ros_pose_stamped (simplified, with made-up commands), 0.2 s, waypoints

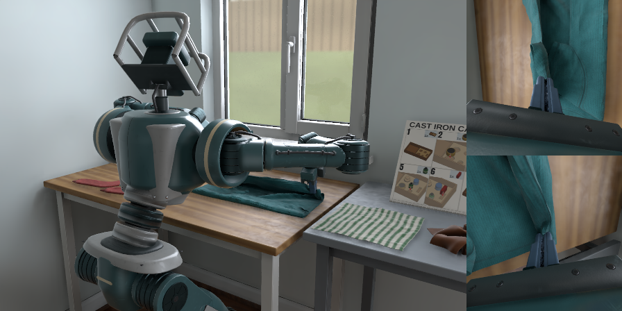R 515 -247 809, 43 10 -90, 89 15 44, 2. L 435 86 878, 39 -35 -85, -85 22 -48, 3. Base. Camera -810 -861 1291, 78 57 -24, 59 -81 -1
right_pose: {position: {x: 0.5151, y: -0.2470, z: 0.8091}, orientation: {x: 0.627, y: 0.746, z: 0.181, w: 0.134}}
right_gripper: {position: 0.0024}
left_pose: {position: {x: 0.4350, y: 0.0863, z: 0.8780}, orientation: {x: -0.565, y: 0.779, z: -0.267, w: 0.059}}
left_gripper: {position: 0.0026}
base: {forward: 0.0000, left: 0.0000, turn_left: 0.000}

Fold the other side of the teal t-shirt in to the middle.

right_pose: {position: {x: 0.5039, y: -0.2478, z: 0.8006}, orientation: {x: 0.565, y: 0.784, z: 0.206, w: 0.153}}
right_gripper: {position: 0.0013}
left_pose: {position: {x: 0.4027, y: 0.0840, z: 0.8507}, orientation: {x: -0.478, y: 0.832, z: -0.271, w: 0.073}}
left_gripper: {position: 0.0005}
base: {forward: 0.0002, left: 0.0000, turn_left: 0.000}
